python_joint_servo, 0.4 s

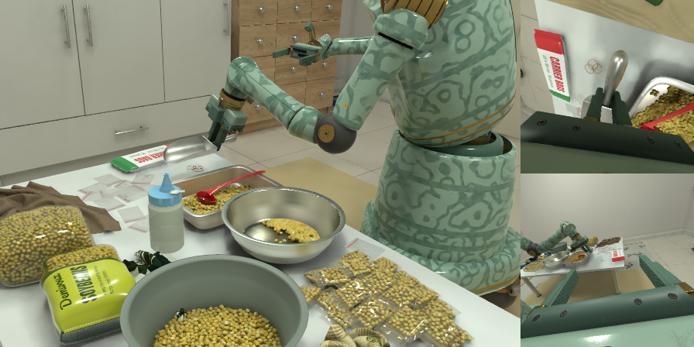R joints -8 45 35 95 -63 87 -123, 470 -428 242, 59 80 -7, 81 -59 2, 110. L joints 50 3 -32 97 149 113 -136, 634 76 98, 37 -7 -93, -68 66 -32, 17. Torso joints 20. Camera 393 1298 559, 9 -91 -40, -99 -11 3
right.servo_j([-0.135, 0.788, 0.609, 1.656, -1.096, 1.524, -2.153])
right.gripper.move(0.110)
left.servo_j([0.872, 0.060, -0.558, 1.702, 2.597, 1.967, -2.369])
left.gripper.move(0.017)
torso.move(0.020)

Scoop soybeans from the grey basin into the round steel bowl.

left.servo_j([0.876, 0.074, -0.551, 1.731, 2.591, 2.016, -2.363])
left.gripper.move(0.000)
